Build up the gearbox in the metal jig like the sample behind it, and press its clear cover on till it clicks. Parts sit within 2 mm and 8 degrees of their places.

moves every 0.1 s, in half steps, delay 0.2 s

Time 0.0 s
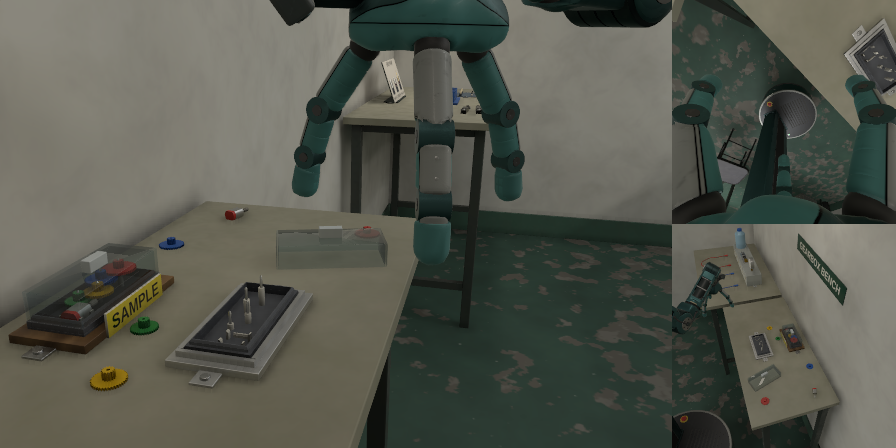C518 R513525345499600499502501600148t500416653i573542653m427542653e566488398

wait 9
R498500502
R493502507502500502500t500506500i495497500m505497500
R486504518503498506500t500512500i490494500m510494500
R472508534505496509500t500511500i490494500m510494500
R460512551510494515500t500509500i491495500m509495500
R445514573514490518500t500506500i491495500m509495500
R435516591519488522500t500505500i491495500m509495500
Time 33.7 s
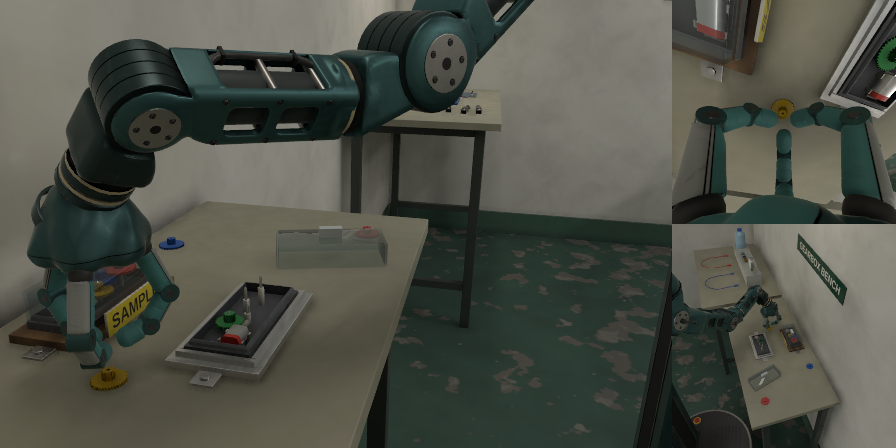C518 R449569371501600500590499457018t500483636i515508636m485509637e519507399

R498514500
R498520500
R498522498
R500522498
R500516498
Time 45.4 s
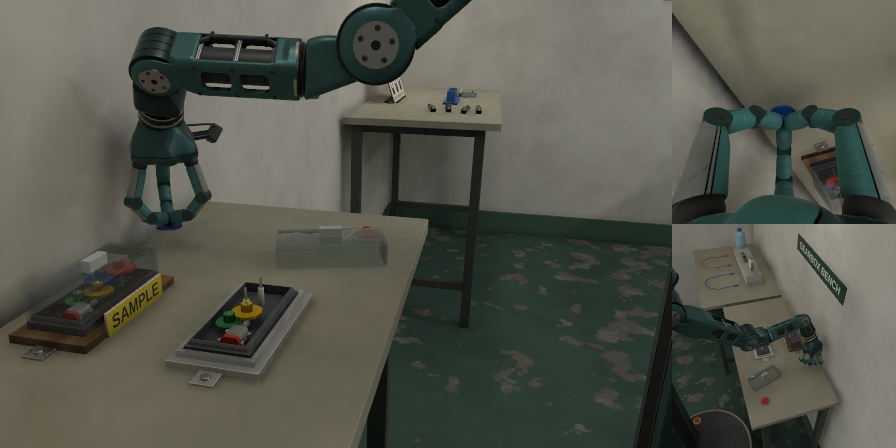C518 R441566459499600500533500406005t500489636i509505636m491505636e513503438

R500458500e500456500
R500462500e498456500
R502472500e498458500
hold
R500498502
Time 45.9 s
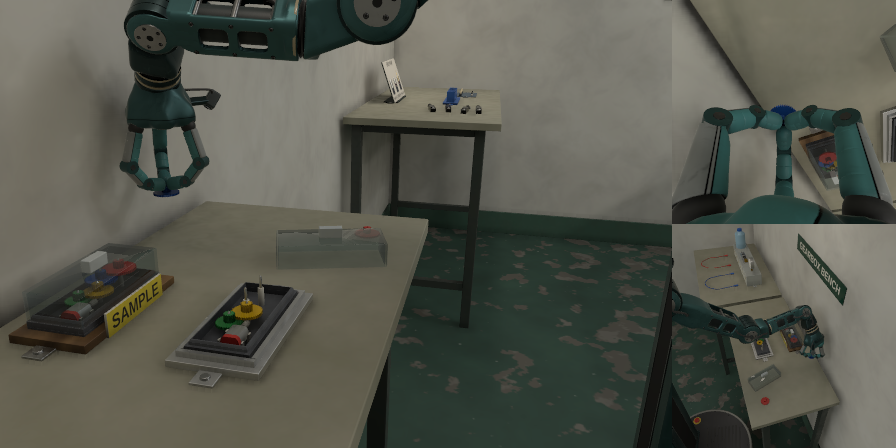C518 R441555459499600500534500406005t500489636i509505636m491505636e513492438

hold
hold
hold
R505498486
R512498471
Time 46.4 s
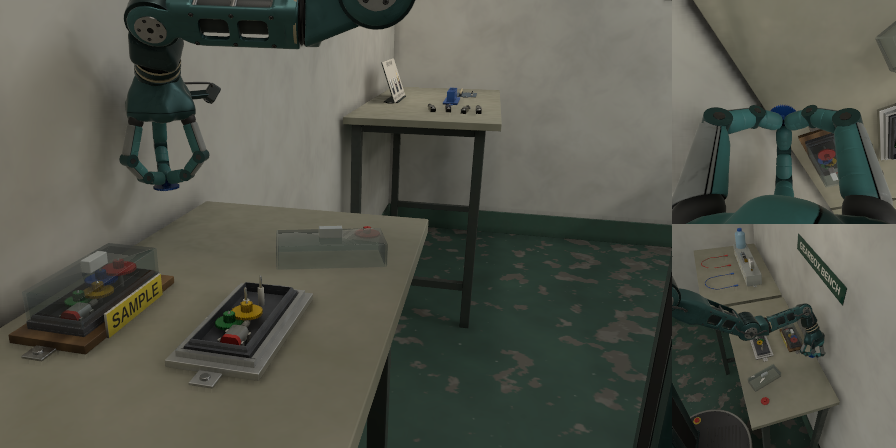C518 R441553459499600500534500406005t500489636i509505636m491505636e513489438

R523500445
R532502420500500498500
R548508396m505496496
R557514381
R565520375
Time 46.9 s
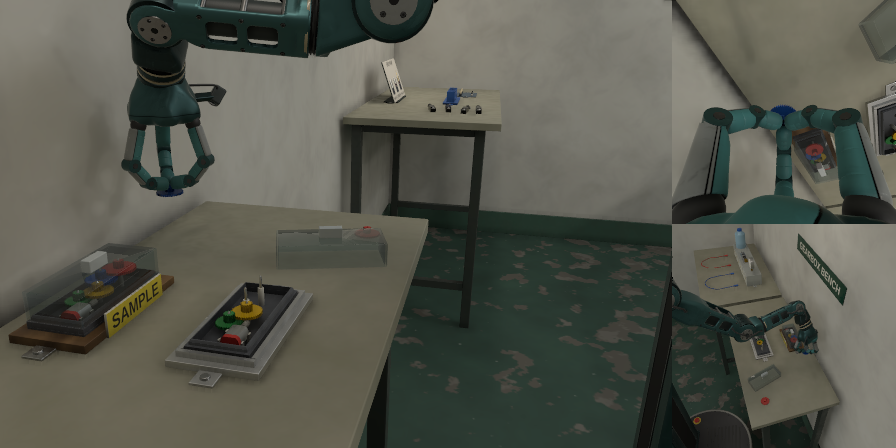C518 R445553448500600500533500406005t500489636i509505636m491505636e517493433

R569524378
R575526382
R578526388
R575524404
R564522423
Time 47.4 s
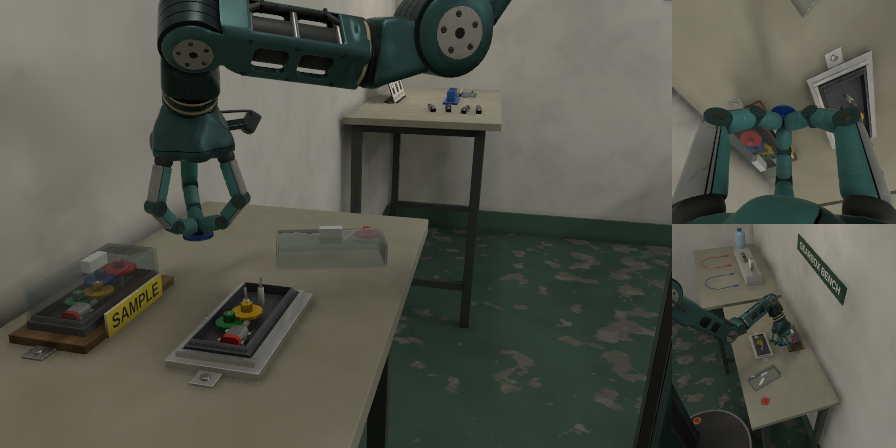C518 R462558417500600501533501406005t500489636i509505636m491505636e530501421

R545516450
R525512475
R509506490
hold
hold
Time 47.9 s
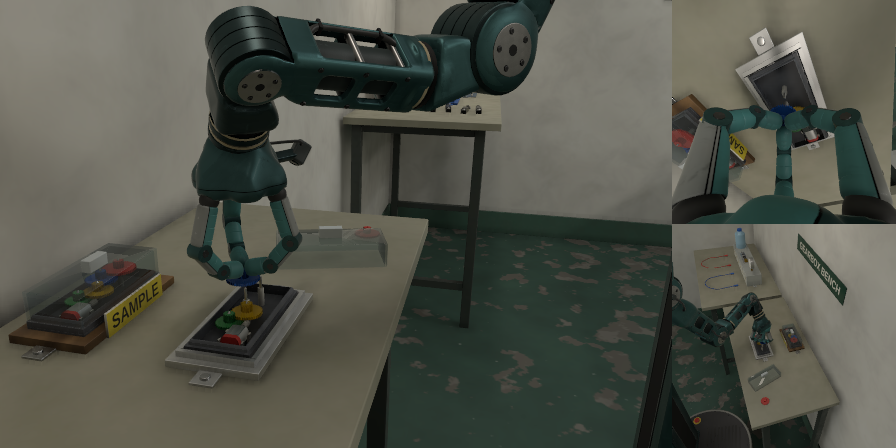C518 R476563399500600501534501406005t500489636i509505636m491505636e539505415

R500500502500498500500i496496497m505496496
Ri496496497m505496496
Ri496496497m505496496
R500500500i496496497m505496496
Ri496496497m505496496
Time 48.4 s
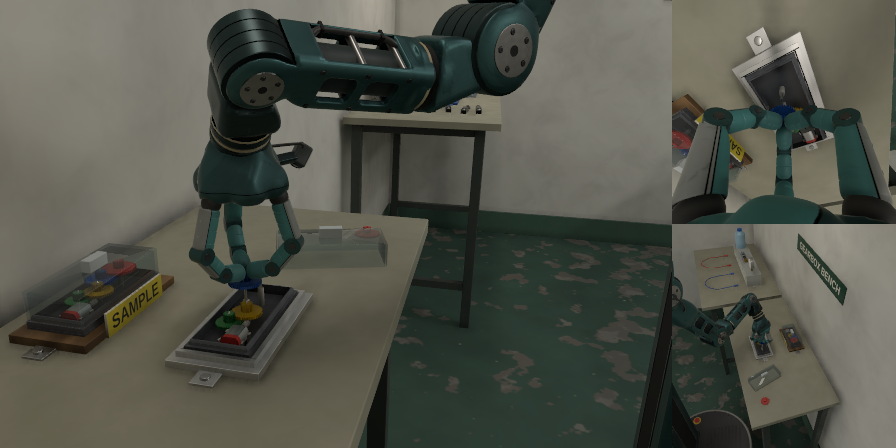C518 R476564399500600500534500406005t500489636i509505636m491505636e540505415

R500502498500498500500i496496497m505496496
R500506498i496496497m505496496
R500508500i496496497m505496496
R500510500i496496497m505496496
R500510500t500504497i496496496m505495495
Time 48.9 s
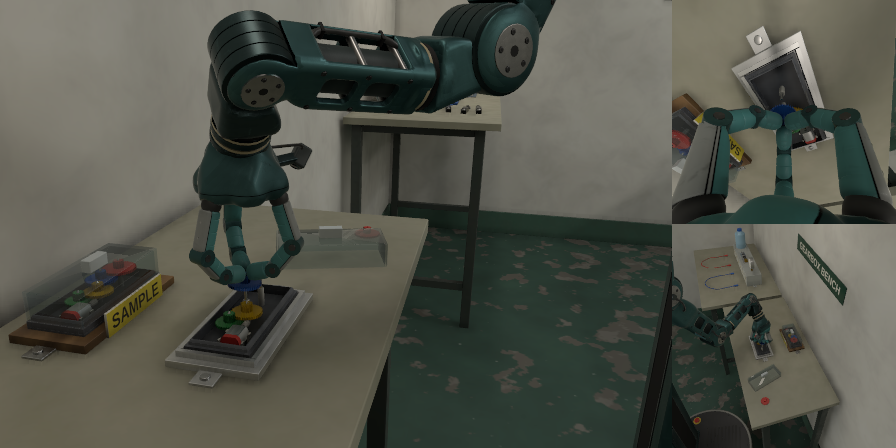C518 R476564399500600500535500406005t500488636i509505636m491505636e540505415

R500512500i496496496m505495495
R500512500i496496497m505495496
R500512500i496496497m505495496
R500510500i496496497m504495496
Ri496496496m504495495
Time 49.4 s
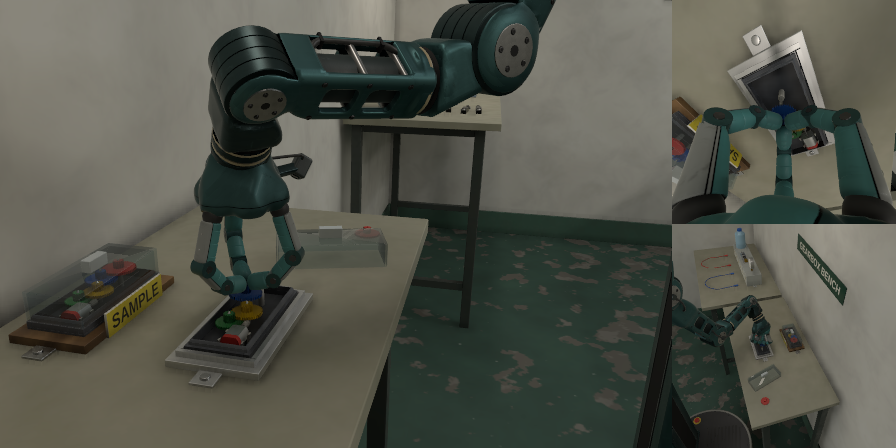C518 R476567399500600500535500406005t500489636i509505636m491505636e539505415

R500502500i496496496m504495495
Ri496496497m504495496
Ri496496497m504495496
Rt500503498i497497497m503497497
R500502500t500501499i499499499m501499499
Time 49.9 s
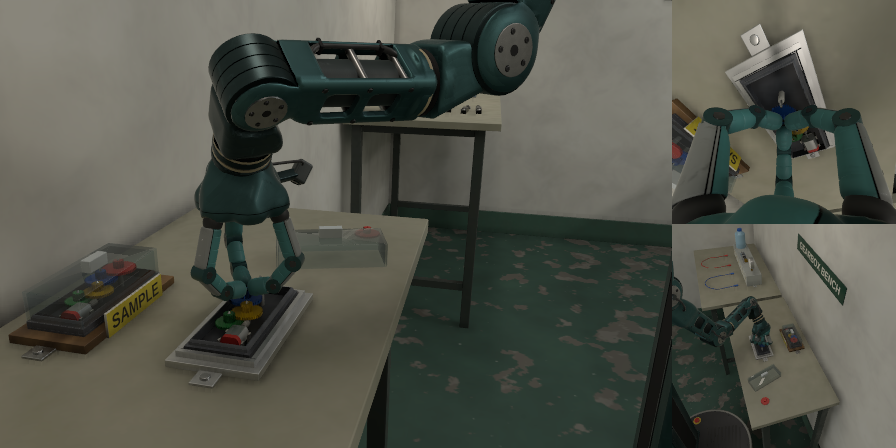C518 R476569399500600500535500406005t500489636i509505636m491505636e539505415

Rt500499500i501500500m499500500
Rt500498500i501501500m499501500
R500500500t500497500i502501500m498501500
R500496500t500497500i503502500m497502500
R500492502t500496500i505503500m496502500
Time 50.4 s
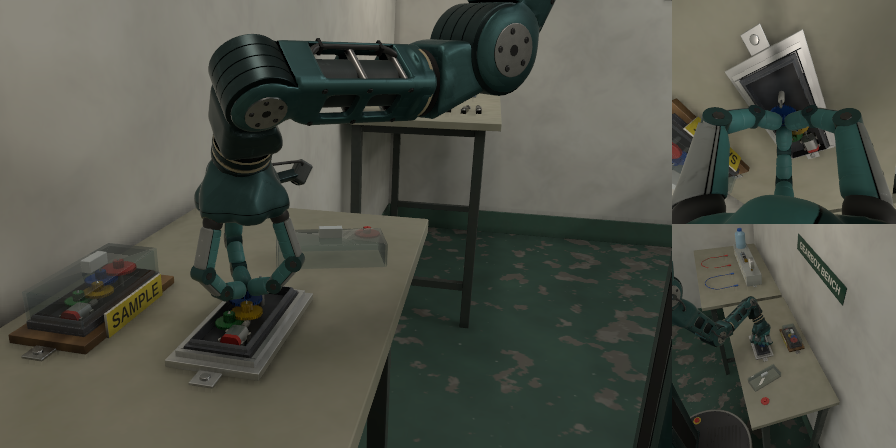C518 R476569399500600500535500406006t500488636i509505636m490506636e539505415

R502488502
R504488506498500504500t500498501
R511484521495502516500m499501501
R522480539490504528500i501500501
R538476566490506536500
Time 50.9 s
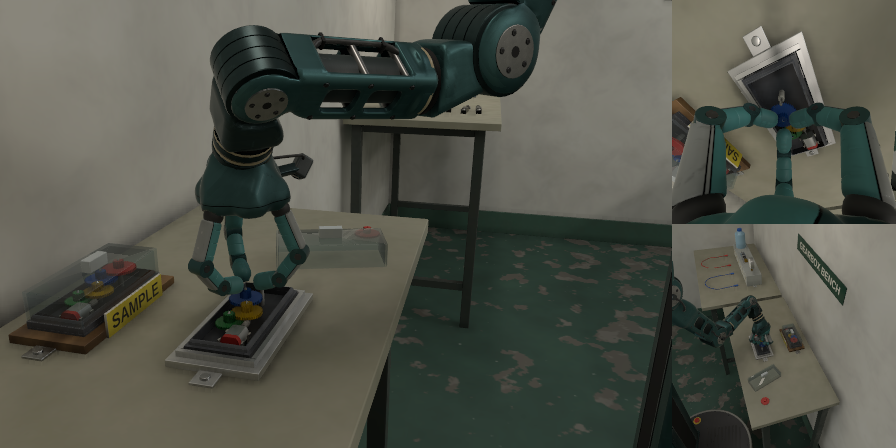C518 R477567399499600500535500406017t500483636i514508636m486508636e541505416

R551474589492506542500
R560480607496508542500
R564486618500510536500
R564498622507512522500
R564510620514512509500
